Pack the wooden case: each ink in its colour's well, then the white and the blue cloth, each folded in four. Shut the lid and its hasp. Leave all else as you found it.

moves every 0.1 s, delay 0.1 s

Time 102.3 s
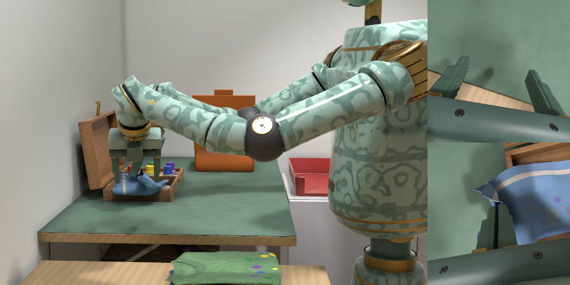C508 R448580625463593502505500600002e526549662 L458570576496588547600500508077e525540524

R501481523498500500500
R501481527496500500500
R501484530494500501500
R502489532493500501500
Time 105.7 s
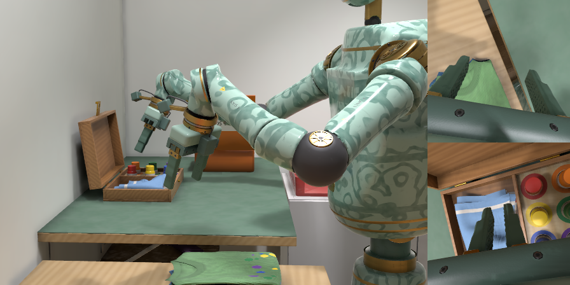C508 R445569671454588485505519598015e537550692 L486566549473593524559496581077e545543487

R476449501508501511520 L530495472498476497500e519485475
R476449500507501511500 L530495472497476497500e519484477
R476449501507502511507 L530495472497476496500
R476450501507502511500 L528495473497478496500
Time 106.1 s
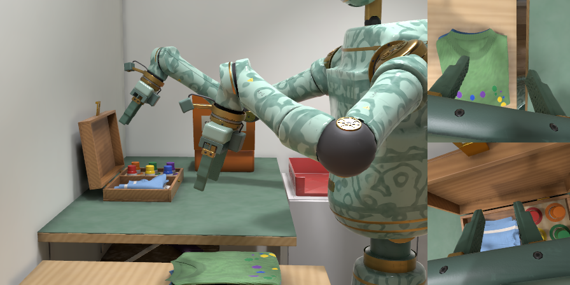C508 R436551672443582494504511599040e529540689 L497564539471595513531497595077e553537476

R478452501507501510503 L526495476498480497500
R482460500506501509500 L521496481498484497500
R487471501504501507500 L514497487499488498500
R493486500 L507499494499494499500
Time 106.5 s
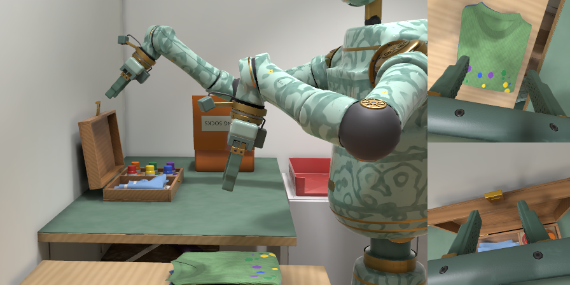C508 R426530672431572503505501600050e523530685 L509562528473596501501499600077e560529469

hold
R500499500
R501499501
hold
hold
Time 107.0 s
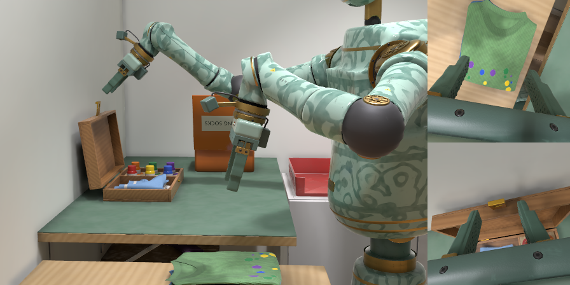C508 R424527672430571504506500600050e522528684 L510562527474596499497500600077e561528468

R496505499500500500497
R490511499500500500496
R485516499
R483517499500500501497
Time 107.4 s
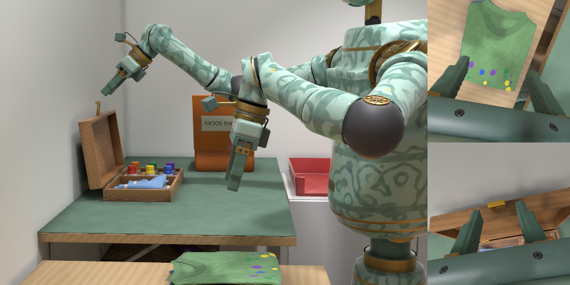C508 R422530672430571504506500600046e522528683 L510562527474597499497500600077e561528468

R485516499
R489512499500500500497
R495506499
hold
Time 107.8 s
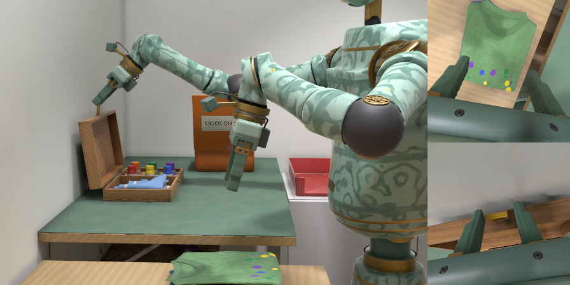C508 R416536672430571504506500600040e521526680 L510562527474597499498500600077e561528468

R500500500
R500499500500500500497
R500500500
R500500500500500500497
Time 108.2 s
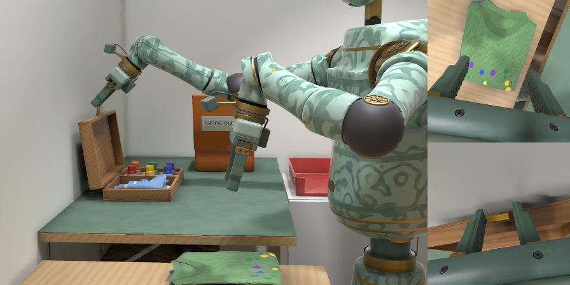C508 R415537672430571504506500600037e520526679 L510562527474597499498500600077e561528468

hold
R500499500500500501497
hold
R501500500500500500497
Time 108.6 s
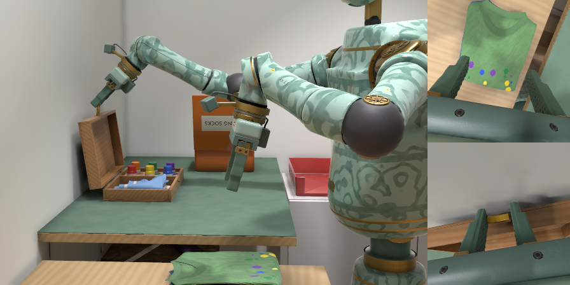C508 R415537671429571504506500600031e520526679 L510562527474597499498500600077e561528468

hold
R501500501500500500497 L501499500
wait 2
R500499501500500500496
R500499501500500500509
hold
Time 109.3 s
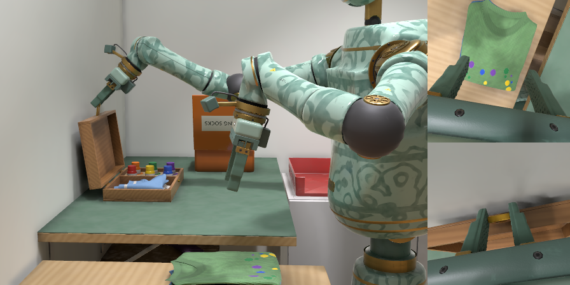C508 R415537671429571504506500600028e520526679 L510562527474597499497500600077e561527468

hold
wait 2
R512498500
R525496500
R536497499
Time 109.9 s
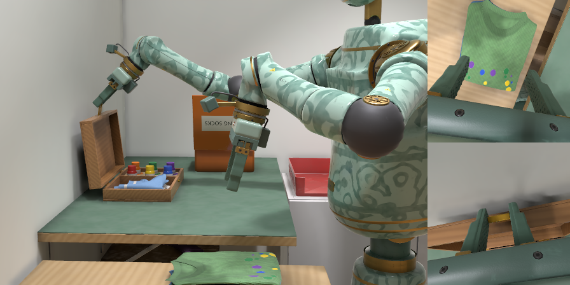C508 R418537671429570504505500600028e521528680 L509562527474597499498500600077e561527468

R542498499
R544501499500500499500
R543504499
R543508499
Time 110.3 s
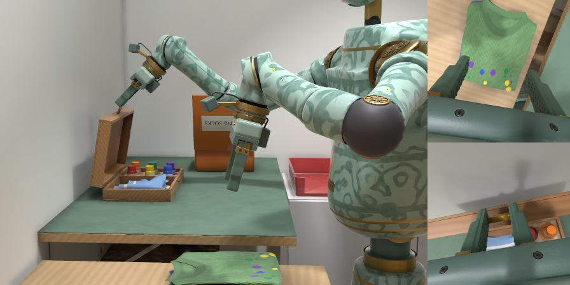C508 R435537670429570504505500600028e528539688 L510562527474597499498500600077e561527468

R544511499
R542514499
R541518500
R539521500
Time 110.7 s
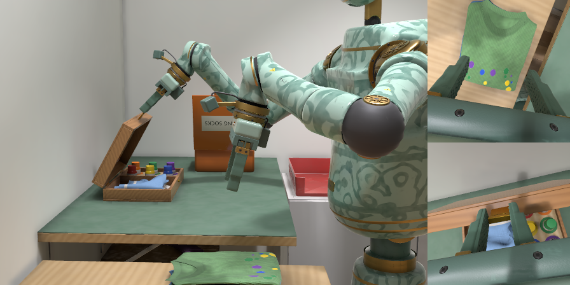C508 R450541669429570504505500600028e538548696 L510562527474597499498500600077e561527468

R537524500501500499500
R534528499
R532530499
R529533500
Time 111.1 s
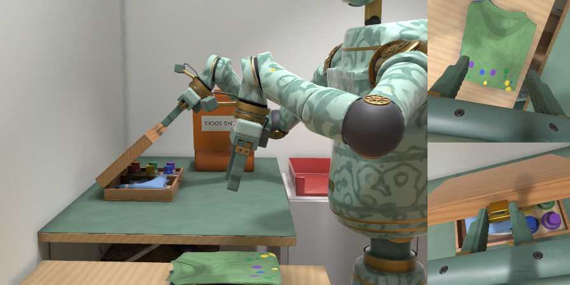C508 R467553669429570504505500600028e550555703 L510562527474597499498500600077e561527468

R526535500
R523537500
R520537500
R516535500
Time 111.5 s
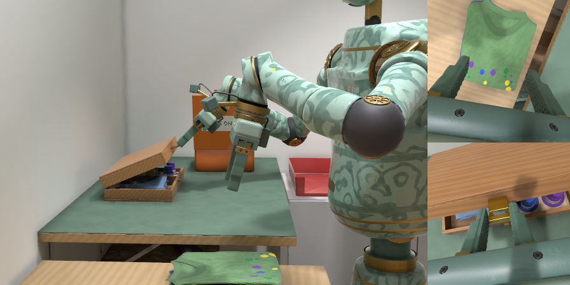C508 R478568668429571504505500600028e564562707 L510562527474597499498500600077e561527468

R512531500
R509525500
R507521501
R505518501
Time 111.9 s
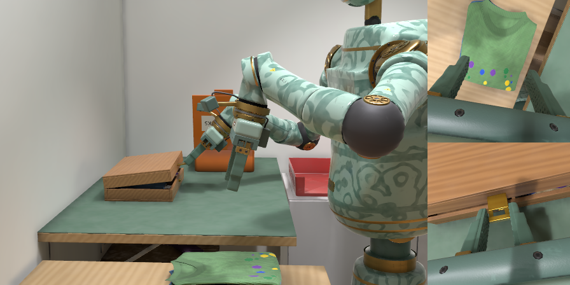C508 R482580668429571504505500600028e574565708 L510562527474597499498500600077e561527468

R504517501
R503516500
R503516500
R502510500
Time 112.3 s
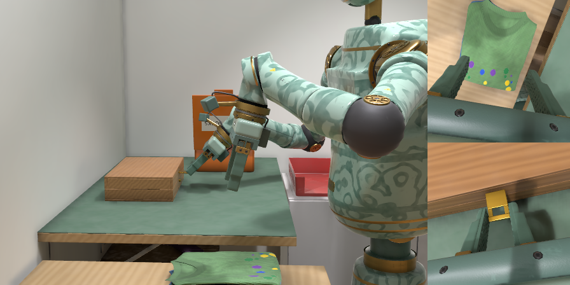C508 R483587668429570504505500600028e578566708 L510562527474596499498500600077e561527468

hold
hold
R501500500500501500512
hold
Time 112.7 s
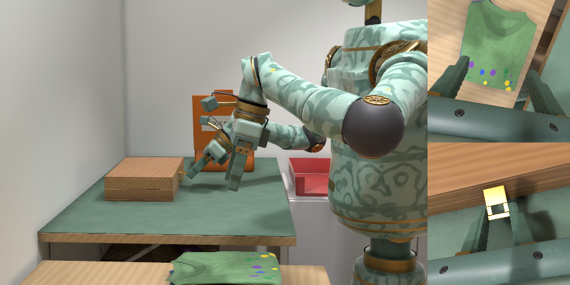C508 R483589668429570504505500600028e579567708 L510562527474597499498500600077e561527468

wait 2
R501499500
R502497500
R503495500
R502489501
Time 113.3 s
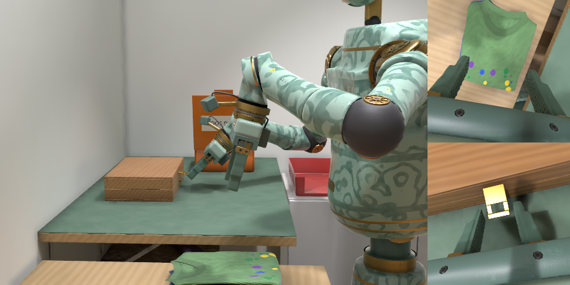C508 R484589668429571504506500600040e580567707 L510562527474597499498500600077e561527468

R499483500
R498480500
R498483500500500500476
R496492500
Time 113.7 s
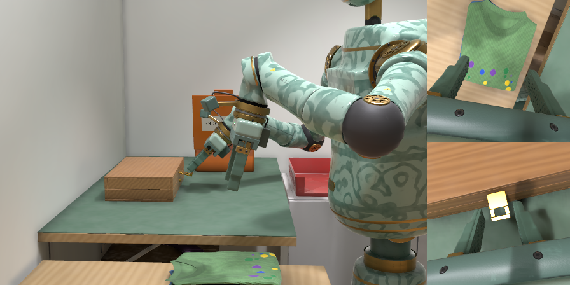C508 R484583668429570505506500600040e577566708 L510562527474597499498500600077e561527468

R494502500
R495510500
R497515500
R499519501
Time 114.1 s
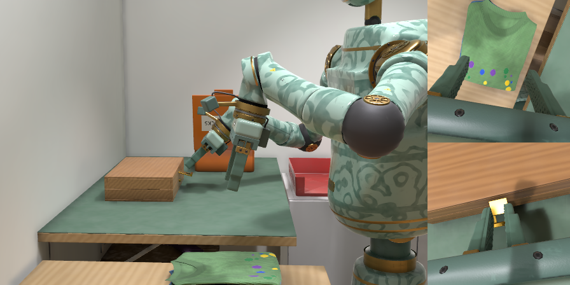C508 R482582668429570505506500600016e576566707 L510562527474597499498500600077e561527468

R500520501
R499519500
R498517500
R497514500
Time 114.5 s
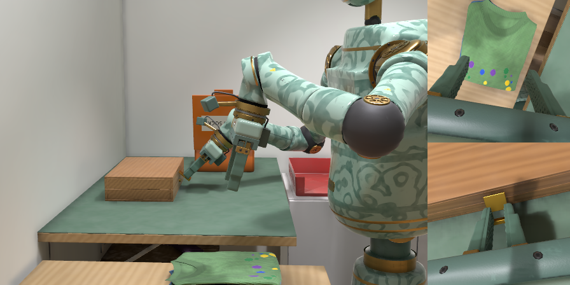C508 R481590669428570505506499600016e578568706 L510562527474597499497500600077e561527468

R494509500
R495502500499500499500
hold
hold
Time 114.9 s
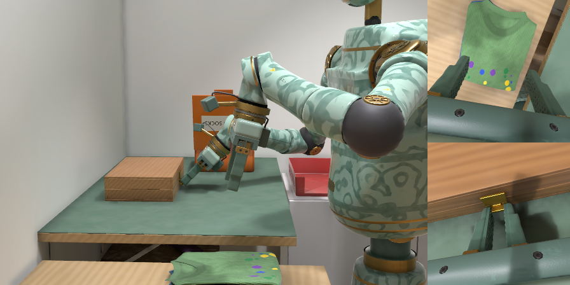C508 R479594668429571504506500600016e577569705 L510562527474597499498500600077e561527468

hold
R508492500
R516483499500500499522
R521472499500500496500
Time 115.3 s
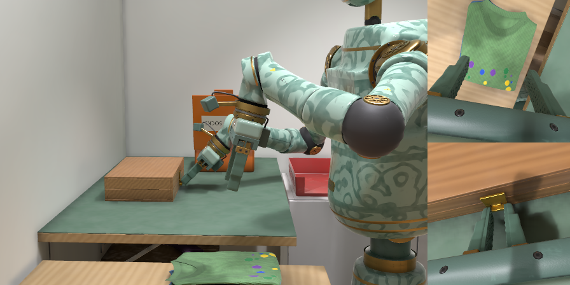C508 R480593668430571504506500600016e578568706 L510562527474597499498500600077e561527468

R522465499500500491540e489489509
R516465499500500487534e474487506
R508469499499500485523
R502477500499500486500
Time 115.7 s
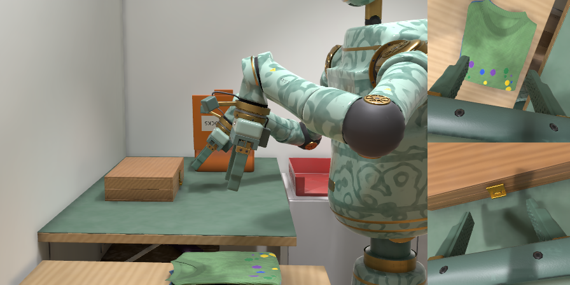C508 R488580668438578504506500600072e574564709 L510562527474596499497500600077e561527468

R500485501500500490500
R500492500500500495500
hold
hold
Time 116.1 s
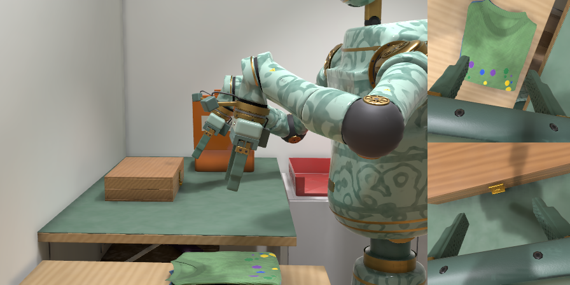C508 R488573668449586503506500600088e564559709 L510562527474597499498500600077e561528468

hold
hold
hold
hold
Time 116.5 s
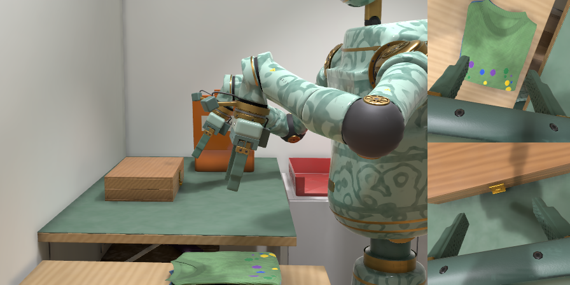C508 R488573668450586503506500600088e564559709 L510562527474597499498500600077e561528468

hold
hold
hold
hold
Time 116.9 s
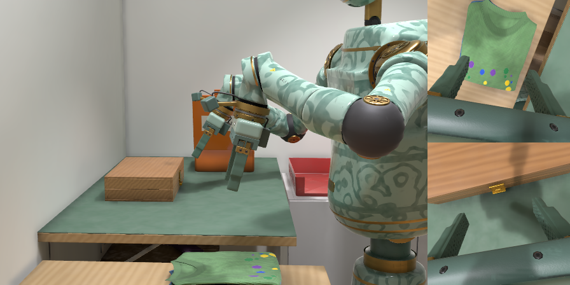C508 R488573668450586503506500600088e564559709 L510562527474597499498500600077e561528468

done
